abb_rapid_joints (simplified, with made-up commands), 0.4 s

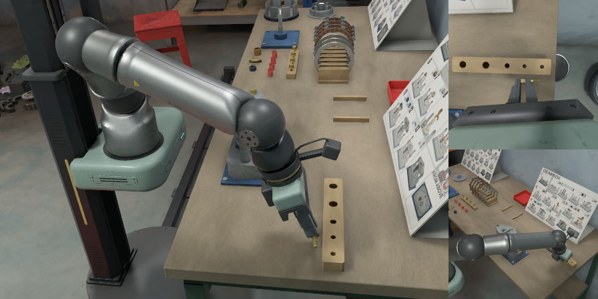R joints 80 49 58 81 -32 56 -29, 529 -414 43, 34 4 -94, 11 -99 0, 9. Torso joints 342. Camera 550 -1071 638, -20 81 -55, 98 18 -9
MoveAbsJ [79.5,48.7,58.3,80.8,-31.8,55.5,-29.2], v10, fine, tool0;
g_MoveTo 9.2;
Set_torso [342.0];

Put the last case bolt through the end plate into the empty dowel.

MoveAbsJ [81.0,42.7,56.0,88.9,-31.9,49.1,-14.5], v100, fine, tool0;
g_MoveTo 0.0;
